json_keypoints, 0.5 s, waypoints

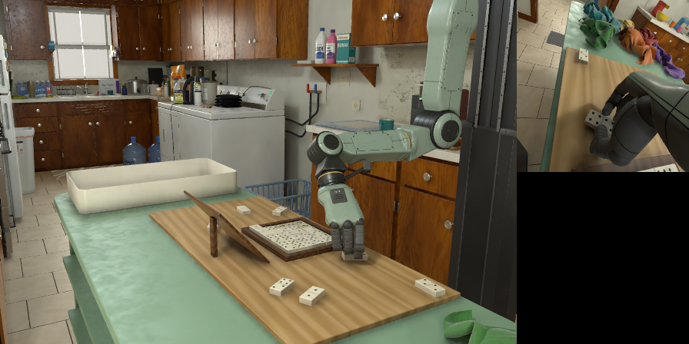R 396 189 22, -15 2 -99, 18 98 -1, 10, tips 23 35 129, 24 75 131, 8 52 85, -13 49 76. Camera 816 1125 446, -20 -95 -22, -98 21 0
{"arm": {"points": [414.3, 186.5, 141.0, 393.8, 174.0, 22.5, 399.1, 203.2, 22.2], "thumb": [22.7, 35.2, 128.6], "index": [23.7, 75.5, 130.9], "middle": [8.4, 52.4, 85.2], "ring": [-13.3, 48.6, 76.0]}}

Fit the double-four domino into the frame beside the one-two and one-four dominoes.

{"arm": {"points": [439.6, 141.3, 168.5, 423.9, 129.5, 49.7, 425.0, 149.4, 49.3], "thumb": [23.0, 38.4, 127.1], "index": [24.6, 70.9, 129.4], "middle": [8.4, 52.5, 78.3], "ring": [-13.3, 49.2, 71.0]}}
